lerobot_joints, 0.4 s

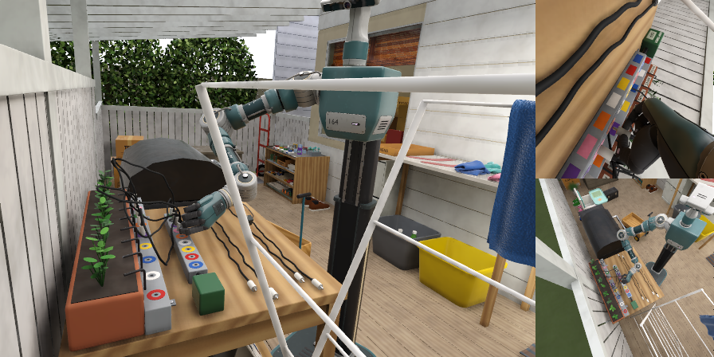R joints 54 49 -99 107 -22 -72 30, 556 -214 60, 60 -71 -38, 74 67 -9, 2, tips 17 34 107, 18 57 109, 6 45 63, -10 43 56, -22 42 50. Torso joints 811. Base. Camera 1053 484 421, -76 -61 -25, -64 77 6
{"j1.pos": 53.5, "j2.pos": 48.5, "j3.pos": -99.4, "j4.pos": 107.2, "j5.pos": -22.1, "j6.pos": -72.2, "j7.pos": 30.3, "grip.pos": 2, "thumb_x.pos": 17.5, "thumb_y.pos": 33.6, "thumb_z.pos": 106.8, "index_x.pos": 18.3, "index_y.pos": 56.6, "index_z.pos": 108.8, "middle_x.pos": 6.4, "middle_y.pos": 44.9, "middle_z.pos": 62.7, "ring_x.pos": -9.9, "ring_y.pos": 43.5, "ring_z.pos": 55.5, "little_x.pos": -21.8, "little_y.pos": 42.0, "little_z.pos": 50.4, "t1.pos": 810.8, "forward.pos": 0.0, "left.pos": 0.0, "turn_left.pos": 0.0}

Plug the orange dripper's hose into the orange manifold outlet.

{"j1.pos": 53.5, "j2.pos": 48.3, "j3.pos": -99.4, "j4.pos": 107.1, "j5.pos": -22.1, "j6.pos": -72.4, "j7.pos": 30.1, "grip.pos": 0, "thumb_x.pos": 18.4, "thumb_y.pos": 41.0, "thumb_z.pos": 103.7, "index_x.pos": 19.3, "index_y.pos": 49.5, "index_z.pos": 104.6, "middle_x.pos": 6.5, "middle_y.pos": 44.2, "middle_z.pos": 63.2, "ring_x.pos": -10.3, "ring_y.pos": 42.9, "ring_z.pos": 55.5, "little_x.pos": -21.4, "little_y.pos": 42.0, "little_z.pos": 50.3, "t1.pos": 810.8, "forward.pos": 0.0, "left.pos": 0.0, "turn_left.pos": 0.0}
